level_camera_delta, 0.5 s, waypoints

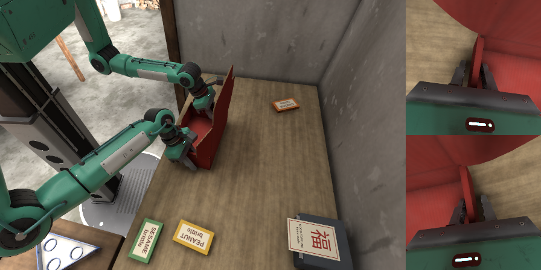R -47 611 371, 45 88 -16, -34 1 -94, 32. L 36 609 590, 47 87 -15, -32 0 -95, 32. Base. Camera 633, -3 78 63, 100 3 0

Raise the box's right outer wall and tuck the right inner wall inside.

R490477503501500504500 L491475503501501504500 B500500500
